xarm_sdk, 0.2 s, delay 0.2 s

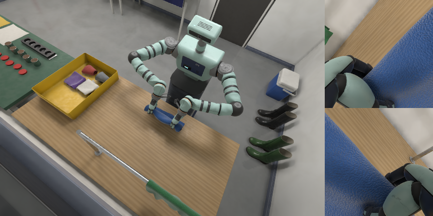R 553 -70 886, -4 0 -100, 100 -1 -4, 21, tips 13 22 104, 17 56 105, 4 57 105. L 556 109 885, -5 0 -100, -100 1 5, 27, tips 12 -20 104, 18 -59 105, 4 -59 105. Base. Camera 1029 200 1832, -49 -20 -85, -53 84 10
right.set_servo_cartesian([553.3, -70.4, 886.0, -177.6, 0.0, 89.4])
right.set_gripper_position(223)
right.move_thumb(13.0, 22.4, 103.9)
right.move_index(17.3, 55.8, 105.5)
right.move_middle(3.6, 56.5, 104.5)
left.set_servo_cartesian([555.9, 109.3, 885.5, 177.3, -0.1, -90.7])
left.set_gripper_position(281)
left.move_thumb(12.4, -20.0, 104.5)
left.move_index(17.6, -59.3, 105.3)
left.move_middle(3.6, -59.3, 105.4)
base.move(0.0, 0.0, 0.0)

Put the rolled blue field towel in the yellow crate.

right.set_servo_cartesian([557.7, -70.3, 937.6, -178.5, 0.2, 89.4])
right.set_gripper_position(215)
right.move_thumb(13.0, 22.4, 104.9)
right.move_index(17.3, 55.0, 105.5)
right.move_middle(3.6, 56.5, 105.5)
left.set_servo_cartesian([559.5, 109.1, 936.9, 178.6, 0.3, -90.7])
left.set_gripper_position(271)
left.move_thumb(11.9, -20.8, 104.0)
left.move_index(17.6, -58.8, 104.6)
left.move_middle(3.6, -59.5, 105.4)
